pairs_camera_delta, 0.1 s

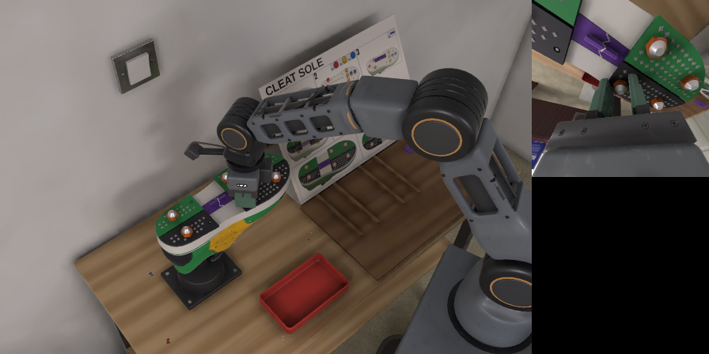R -37 33 1135, 0 64 77, 10 -77 63, 27. Camera 1118, -1 -64 -77

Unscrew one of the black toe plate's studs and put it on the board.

position x=+0 y=+0 z=+0 rotation rx=+0.0 ry=+0.0 rz=+0.0 grip=-27
